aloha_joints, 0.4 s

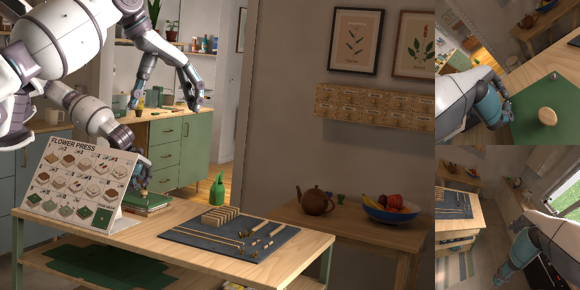R joints 96 105 -40 124 -79 88 -157, 393 -514 532, 1 -1 -100, 100 0 1, 119, tips 21 -14 152, 30 130 154, 6 130 155. L joints 109 77 -121 124 36 -73 104, 561 448 58, 0 0 -100, -75 -66 -1, 2, tips 23 -40 134, 27 -71 136, 9 -55 84. Torso joints 532. Base. Camera 69 -1783 687, 34 92 -18, 94 -33 8
[1.906, 1.350, -2.111, 2.166, 0.622, -1.270, 1.823, 0.02, 0.023, -0.040, 0.134, 0.027, -0.071, 0.136, 0.009, -0.055, 0.084, 1.672, 1.835, -0.697, 2.167, -1.376, 1.531, -2.732, 1.00, 0.021, -0.014, 0.152, 0.030, 0.130, 0.154, 0.006, 0.130, 0.155, 0.532, 0.000, 0.000, 0.000]

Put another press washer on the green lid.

[1.885, 1.340, -2.114, 2.156, 0.604, -1.259, 1.840, 0.00, 0.024, -0.043, 0.133, 0.028, -0.068, 0.134, 0.009, -0.055, 0.084, 1.672, 1.835, -0.697, 2.167, -1.375, 1.531, -2.732, 1.00, 0.021, -0.014, 0.152, 0.030, 0.130, 0.154, 0.006, 0.130, 0.155, 0.532, 0.000, 0.000, 0.000]
